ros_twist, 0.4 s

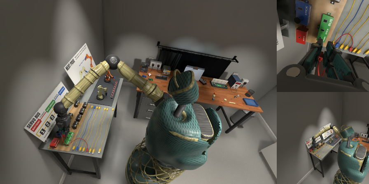R 815 15 138, 0 25 -97, -100 8 2, 13. Base. Camera 402 508 1140, -10 -71 -70, -99 -1 15

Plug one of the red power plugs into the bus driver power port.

twist: {linear: {x: 0.029, y: 0.008, z: -0.131}, angular: {x: 0.00, y: 0.00, z: 0.00}}
gripper: {position: 0.000}
cmd_vel: {linear: {x: 0.000, y: 0.000}, angular: {z: 0.000}}
